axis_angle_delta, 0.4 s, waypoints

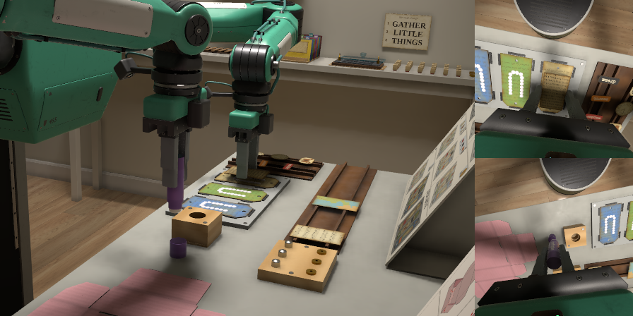R 469 -257 116, 0 0 -100, 1 100 0, 23. L 469 82 29, 0 0 -100, 1 100 0, 49. Base. Camera 814 -1004 393, -31 91 -29, 94 33 5

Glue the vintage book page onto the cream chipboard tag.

right position: 0.0 0.0 0.0; gripper: 1.2
left position: 0.1 0.0 -0.2; gripper: 3.9
base: 0.0 0.0 0.0
